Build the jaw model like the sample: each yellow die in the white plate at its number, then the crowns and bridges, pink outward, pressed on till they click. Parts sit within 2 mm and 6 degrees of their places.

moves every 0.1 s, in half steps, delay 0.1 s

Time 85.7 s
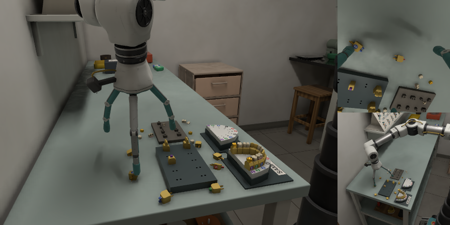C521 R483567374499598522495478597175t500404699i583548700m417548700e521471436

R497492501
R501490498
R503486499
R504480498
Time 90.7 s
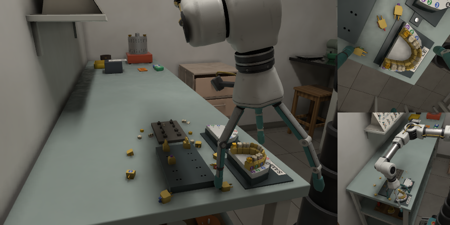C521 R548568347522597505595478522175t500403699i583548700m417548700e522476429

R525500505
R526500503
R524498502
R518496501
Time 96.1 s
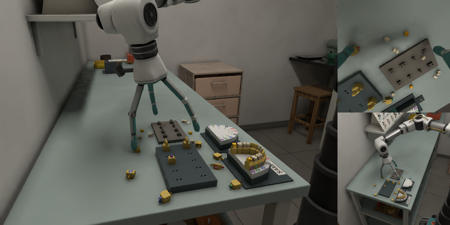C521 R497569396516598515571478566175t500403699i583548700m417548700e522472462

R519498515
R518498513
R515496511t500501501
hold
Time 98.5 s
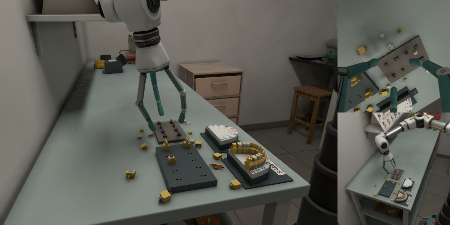C521 R498562397516597515571478566065t500462706i534520706m466520706e522469465

Rt500527494i489494496m511494496
Rt500526492i492495496m508495496
Rt500526490i494496496m506496496
Rt500525489
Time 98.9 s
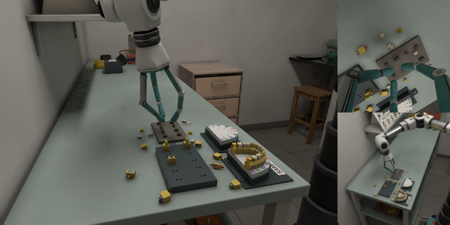C521 R498562397516597515571478566019t500498697i520511701m480511701e522469465

Rt500524487
R504496498500502500500t500522486
R508492493496512502500t500521484
R516488488492524502500t500520483
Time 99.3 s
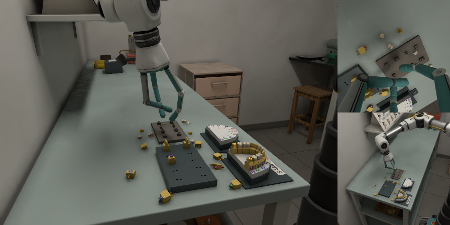C521 R498562397516597515572478566033t500529680i517510699m483510699e522469465

R529486482485544503500t500518482
R540488474478564502500t500513484
R546490468471586498500t500508488
R547494467467602493500t500503494e529526590
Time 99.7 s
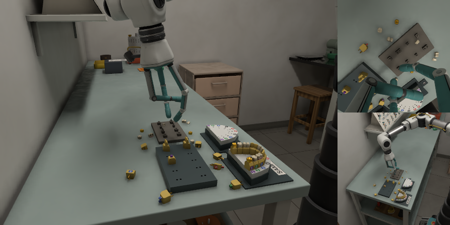C521 R502561394517598504586483549048t500552658i517510699m483510699e523469470

R537496468465610485500e538534600
R526500471464614475500e541540597
R506504478463614465500
R487510486463614456500
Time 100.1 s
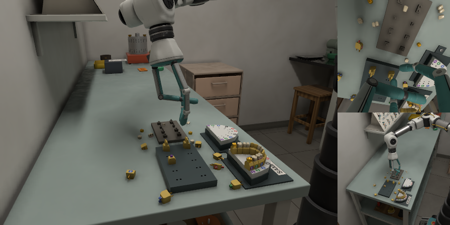C521 R508560387518595475598480498049t500553654i517510699m483510699e528473484

R464514495463610447500
R442520504465606441500
R422524511466600435500
R409532517466592430500
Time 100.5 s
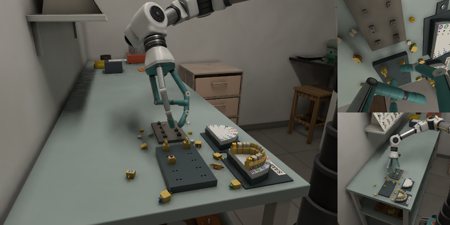C521 R503562384520582447573451453049t500553654i517510699m483510699e535483495

R408538519469578434500
R416544519472564440500
R437544514480546454500
R458544508486530469500
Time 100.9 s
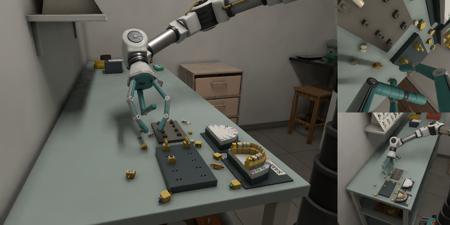C521 R489567386520565426528424441049t500553654i517510699m483510699e539495497

R477530503491518483500
hold
R498506499499504497500
hold
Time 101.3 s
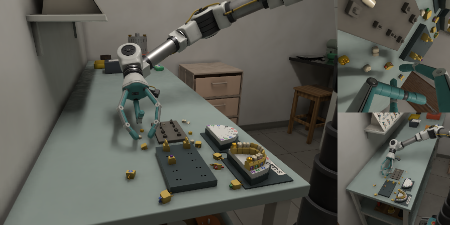C521 R484571386519559421514419443049t500553654i517510699m483510699e540502495

hold
hold
R503508499
R503520499
R504528498
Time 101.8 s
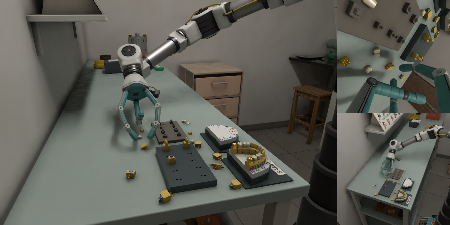C521 R484572386519559421514419443049t500553654i517510699m483510699e540502494

R504528498
R503522499
R503516499
hold
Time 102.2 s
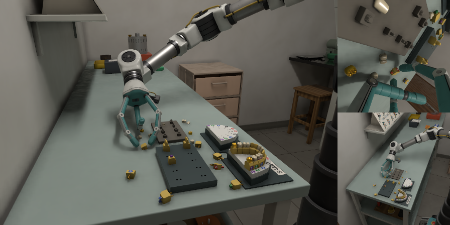C521 R484577386519559421514419443049t500553654i517510699m483510699e540505493

hold
R504500498
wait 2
Ri498499501m502499501
hold
Ri498499501m502499501
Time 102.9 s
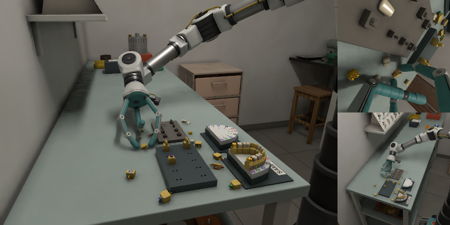C521 R485578386519559421514419443049t500553654i517509699m483509699e540505493

Ri497498500m503498500
Ri496498500m504498500
hold
Ri496498499m504498499
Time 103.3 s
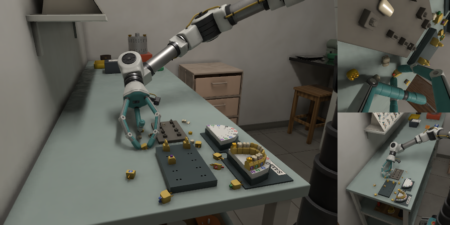C521 R485578386519559421514419443044t500553654i513508700m487508700e540505493

Ri495497499m505497499
Ri494496498m506497498
Rm506496498
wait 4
R503498499
R503496499
R503492499
R503488499
R501482498
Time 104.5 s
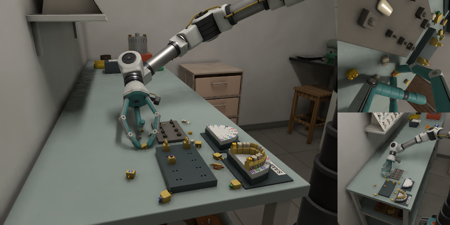C521 R485577386519559421514419443041t500553654i512506700m488506700e540505493

R501476498
R501470498
R503468499
R503472499
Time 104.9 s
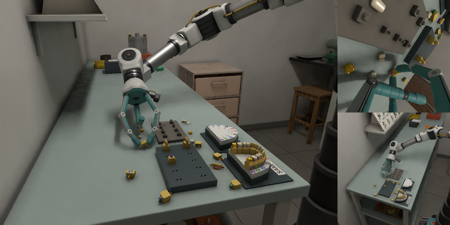C521 R484575386519559421514419443041t500553654i513505700m488505700e540504494

R503482499
hold
hold
hold
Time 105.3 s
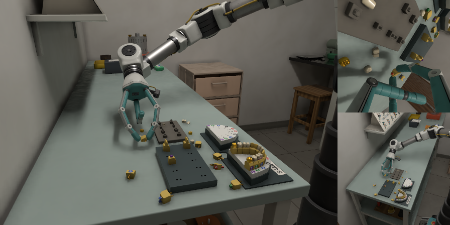C521 R484571387519559421514419443041t500553654i513505700m488505700e540502495

R511482497504500505500
R522466498511498509500
R545450498527496518500
R572446499543494525500
R600446497561492535500
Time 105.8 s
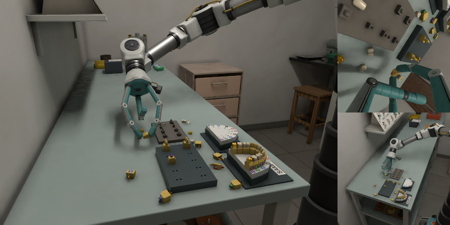C521 R487568387517563424517423439041t500553654i513505700m488505700e540498498

R621450498575490543500e470332504
R634458498584486546500e451320456
R638468500591486547500
R637480502593484546500
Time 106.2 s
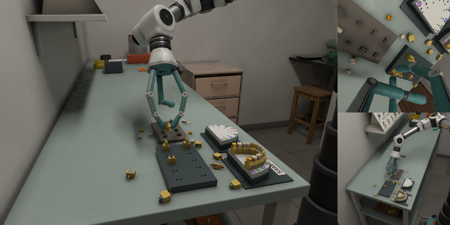C521 R503562388505587451533453418041t500553654i513505700m488505700e536475500

R634486503596484546500
R634494503597484544500e433410250
R632498502597484539500e448476224
R622504500590486535500e467530239
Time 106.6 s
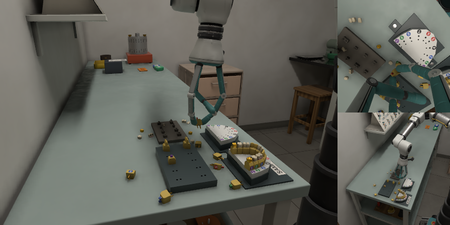C521 R523561391486599497546504411041t500553654i513505700m488505700e525453473

R607506499578488528500e485590280
R584510497561490523500e498630347
R563512499544492516500e505644406
R539508499527496509500e506608453
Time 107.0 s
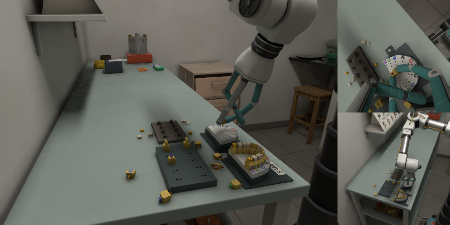C521 R540562394468586540547551428041t500553654i513505700m488505700e521467434

hold
hold
hold
hold
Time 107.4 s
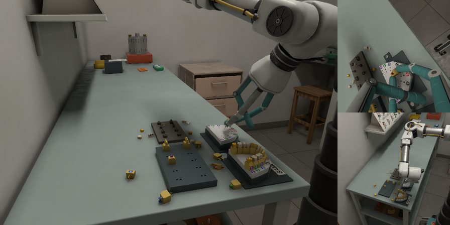C521 R543563395465581546547558433041t500553654i513505700m488505700e522475431

hold
R504502498
R504508498502498501500
R504510498
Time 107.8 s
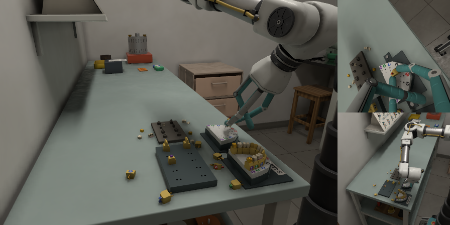C521 R543563395465581546547558433041t500553654i513505700m488505700e522475431

R504512498
R502510497500500500500
R501510498
R501508498
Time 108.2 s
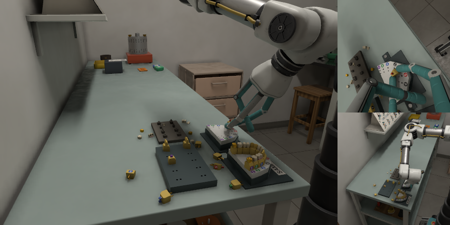C521 R543565394464581547547559434041t500553654i513505700m488505700e522476430

hold
R503502499
hold
hold
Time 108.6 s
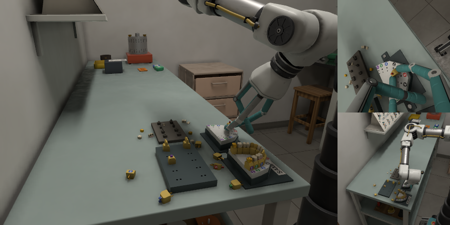C521 R543566394465581547547558434041t500553654i513505700m488505700e522477430

hold
Ri503502500m497502500
Ri502501499m498501499
Ri502501499m498501499
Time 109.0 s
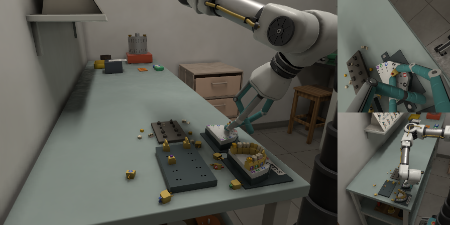C521 R543566394465581547547558434043t500553654i514506700m487506700e522477430

Ri503502500m497502500
Ri503503500m497503500
hold
Ri501502500m499502500
